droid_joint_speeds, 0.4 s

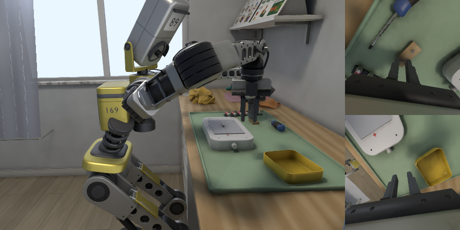R joints 133 52 -113 109 118 -93 -23, 387 -225 152, -1 0 -100, 97 -24 -1, 24. L joints 93 33 -87 73 91 -95 -20, 542 196 35, 0 -1 -100, -87 -49 0, 17. Torso joints 233. Base. Camera 136 -999 383, 1 96 -27, 100 -2 -2

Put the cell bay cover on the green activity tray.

[-0.16, -0.77, 0.20, 0.01, 0.15, 0.37, 0.37, 0.78, 0.11, 0.27, 0.29, 0.37, 0.36, -0.06, -0.08, 0.34, -0.001, 0.000, 0.000, 0.000]
